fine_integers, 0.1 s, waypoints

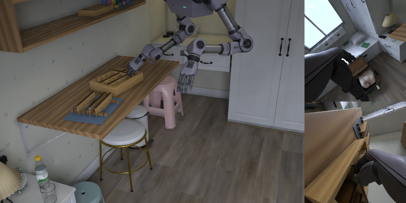R 286 -320 944, 30 -53 -79, 87 50 -1, 0, tips 15 40 124, 21 54 126, 5 54 125, -11 40 60, -27 36 54. L 306 367 1100, 7 -2 -100, -86 -51 -5, 96, tips 15 12 123, 26 -105 124, 5 -106 125, -16 -106 122, -40 -102 103. Base. Camera 1187 1591 1757, -44 -78 -44, -86 51 -4
28561,-31965,94449,12672,22048,-4372,0,1453,4045,12420,2105,5449,12589,500,5378,12493,-1142,3988,5996,-2691,3647,5400,30599,36736,109960,-27159,15386,-1049,9600,1501,1197,12309,2592,-10542,12444,500,-10619,12530,-1612,-10634,12168,-3972,-10202,10318,0,0,0

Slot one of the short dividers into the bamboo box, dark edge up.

28570,-31960,93449,12658,22080,-4281,0,1751,5847,11719,2006,4450,12189,500,4576,12091,-1136,4007,6035,-2706,3637,5399,30597,36739,109961,-27162,15386,-1049,9600,1500,1195,12310,2592,-10540,12445,500,-10616,12531,-1612,-10634,12168,-3972,-10201,10319,41,-1,-2
